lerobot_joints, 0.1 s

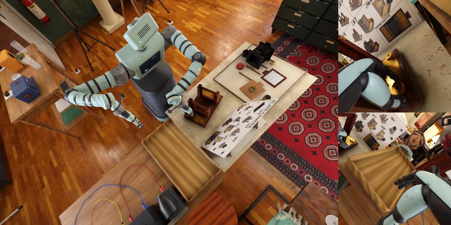R joints 111 120 -73 130 -103 75 -170, 458 -342 254, 0 0 -100, 99 17 0, 81, tips 13 -10 103, 18 89 104, 3 90 105. L joints 108 22 -88 86 93 -111 153, 574 -43 39, 0 0 -100, -90 -44 0, 15, tips 8 -20 104, 17 -59 106, 6 -38 58. Torso joints 107. Base. Camera 936 -271 1037, -43 12 -89, 63 75 -20
{"right_j1.pos": 111.1, "right_j2.pos": 119.8, "right_j3.pos": -72.9, "right_j4.pos": 130.4, "right_j5.pos": -102.9, "right_j6.pos": 74.6, "right_j7.pos": -169.9, "right_grip.pos": 100, "right_thumb_x.pos": 12.6, "right_thumb_y.pos": -10.3, "right_thumb_z.pos": 103.3, "right_index_x.pos": 17.8, "right_index_y.pos": 89.0, "right_index_z.pos": 104.3, "right_middle_x.pos": 3.4, "right_middle_y.pos": 89.6, "right_middle_z.pos": 105.3, "left_j1.pos": 107.9, "left_j2.pos": 22.1, "left_j3.pos": -88.3, "left_j4.pos": 86.1, "left_j5.pos": 92.8, "left_j6.pos": -111.2, "left_j7.pos": 152.7, "left_grip.pos": 19, "left_thumb_x.pos": 8.4, "left_thumb_y.pos": -20.4, "left_thumb_z.pos": 104.4, "left_index_x.pos": 16.9, "left_index_y.pos": -59.0, "left_index_z.pos": 105.7, "left_middle_x.pos": 5.8, "left_middle_y.pos": -37.6, "left_middle_z.pos": 58.0, "t1.pos": 107.2, "forward.pos": 0.0, "left.pos": 0.0, "turn_left.pos": 0.0}

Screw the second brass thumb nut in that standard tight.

{"right_j1.pos": 111.1, "right_j2.pos": 119.8, "right_j3.pos": -72.9, "right_j4.pos": 130.4, "right_j5.pos": -102.9, "right_j6.pos": 74.6, "right_j7.pos": -169.9, "right_grip.pos": 100, "right_thumb_x.pos": 12.6, "right_thumb_y.pos": -10.3, "right_thumb_z.pos": 103.3, "right_index_x.pos": 17.8, "right_index_y.pos": 89.0, "right_index_z.pos": 104.3, "right_middle_x.pos": 3.4, "right_middle_y.pos": 89.6, "right_middle_z.pos": 105.3, "left_j1.pos": 107.9, "left_j2.pos": 22.1, "left_j3.pos": -88.3, "left_j4.pos": 86.1, "left_j5.pos": 92.8, "left_j6.pos": -111.1, "left_j7.pos": 152.7, "left_grip.pos": 13, "left_thumb_x.pos": 14.2, "left_thumb_y.pos": -25.1, "left_thumb_z.pos": 103.4, "left_index_x.pos": 12.7, "left_index_y.pos": -53.2, "left_index_z.pos": 104.6, "left_middle_x.pos": 5.8, "left_middle_y.pos": -37.7, "left_middle_z.pos": 57.3, "t1.pos": 107.2, "forward.pos": -0.2, "left.pos": -0.3, "turn_left.pos": 0.0}
